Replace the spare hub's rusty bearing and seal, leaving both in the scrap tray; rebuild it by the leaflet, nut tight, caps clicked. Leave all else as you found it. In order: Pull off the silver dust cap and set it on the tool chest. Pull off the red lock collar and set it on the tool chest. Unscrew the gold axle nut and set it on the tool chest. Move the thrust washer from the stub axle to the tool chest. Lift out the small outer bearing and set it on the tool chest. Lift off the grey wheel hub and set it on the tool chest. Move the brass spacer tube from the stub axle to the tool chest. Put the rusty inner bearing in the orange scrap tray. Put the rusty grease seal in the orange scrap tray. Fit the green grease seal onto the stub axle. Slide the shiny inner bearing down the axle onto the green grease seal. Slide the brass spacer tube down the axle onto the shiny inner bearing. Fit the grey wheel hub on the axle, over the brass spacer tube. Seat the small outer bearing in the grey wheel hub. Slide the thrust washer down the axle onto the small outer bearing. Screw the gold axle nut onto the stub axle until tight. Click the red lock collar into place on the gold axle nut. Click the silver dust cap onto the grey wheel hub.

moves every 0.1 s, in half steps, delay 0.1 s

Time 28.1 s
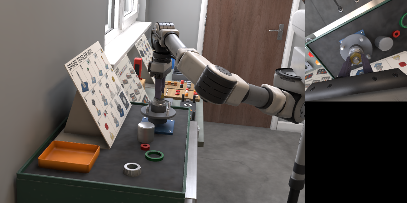C519 R515613592500600500490500401029e549573509

R500500500500370500500
R500500500500370500500e510478501
R500500500500370500500e508486501
R500500500500370500500e500500500
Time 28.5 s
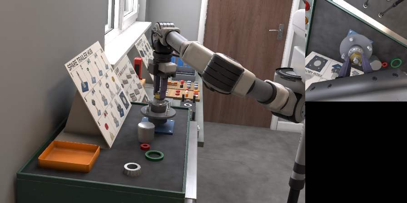C519 R515613592500600500572500430029e552567509

R500500500500370500500e500496502
R500500500500370498500e496506500
R500500500500370498500e502496502
R500500500500370500500e498502502
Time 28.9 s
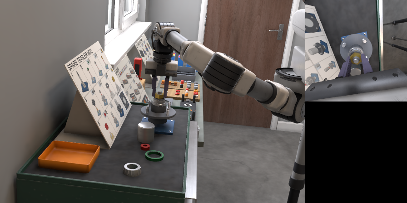C519 R515613592500600500599500513029e552567509

R500500500500370500500e498502500
R500500500500370498500e498504500
R500500500500370498500e500498502
R498500500500370498500e500498502
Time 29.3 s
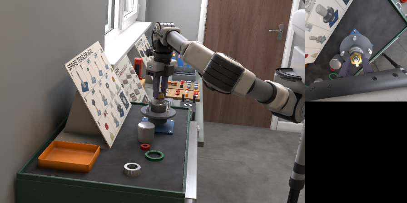C519 R515613592500600500552500585029e552566509

R498500500500370498500e496506500
R498500500500370498500e500498500
R498500500500370500500e498502500
R498500500500370500500e502496500
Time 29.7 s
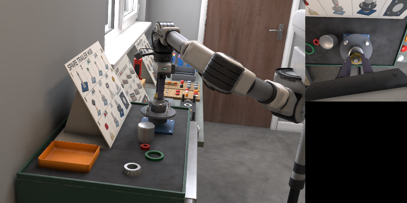C519 R515613592500600500476500597029e552566510

R498500500500370500500e498506500
R498500500500374500500e504494500
R498500500500396500500
R500500500500422500513
